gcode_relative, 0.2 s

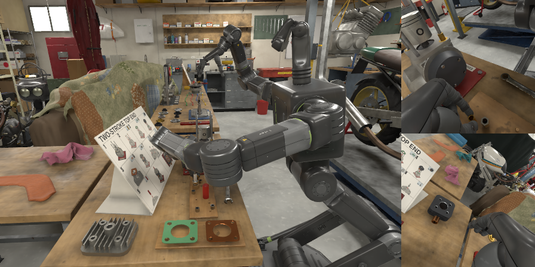R 366 -372 378, 0 0 -100, 100 0 0, 96, tips 15 -12 123, 21 106 124, 4 106 125, -13 107 122, -28 104 102. L 427 50 30, -29 11 -95, 37 93 0, 0, tips 15 -36 124, 16 -59 125, 7 -44 69, -10 -40 61, -21 -39 55. Base. Camera 370 893 499, 4 -94 -33, -100 -4 -2

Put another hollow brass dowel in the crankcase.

T2 G91 G1 X0.3 Y0.0 Z0.9 A0.0 B0.0 C0.0 S0.4
T2 M100 (middle) 0.0 -0.1 -1.8
T2 M100 (ring) 0.1 0.1 -1.9
T2 M100 (little) -0.5 -1.0 -1.6
